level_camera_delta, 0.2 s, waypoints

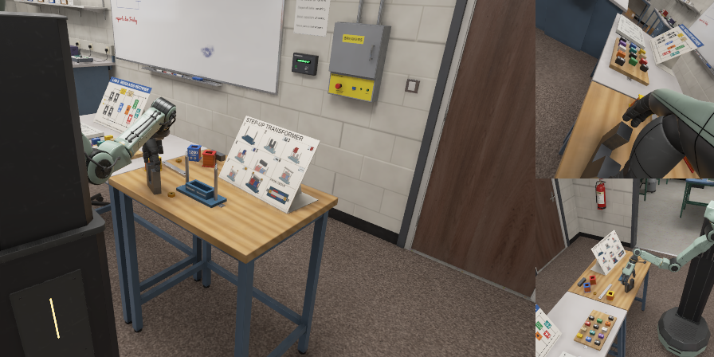R -417 573 1386, 3 100 -6, -52 7 85, 106, tips 20 -6 149, 30 119 150, 8 119 150, -13 48 80. Base. Camera 1569, 3 40 92, 100 -7 0

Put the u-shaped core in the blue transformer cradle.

R500514500500500500499t500500500i500500500m500500500r500499499 B500500500
